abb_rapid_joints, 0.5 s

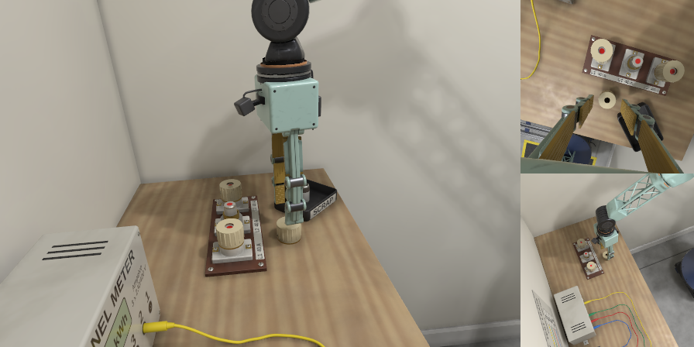R joints 13 49 83 0 48 -20, 909 -196 85, 0 0 -100, 13 -99 0, 70. Torso joints 167. Camera 986 365 421, -4 -90 -43, -100 8 -6
MoveAbsJ [12.6,49.2,82.9,0.1,48.0,-20.3], vmax, fine, tool0;
g_MoveTo 70.0;
Set_torso [167.0];

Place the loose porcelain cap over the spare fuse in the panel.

MoveAbsJ [12.6,49.4,83.0,0.1,47.6,-20.2], vmax, fine, tool0;
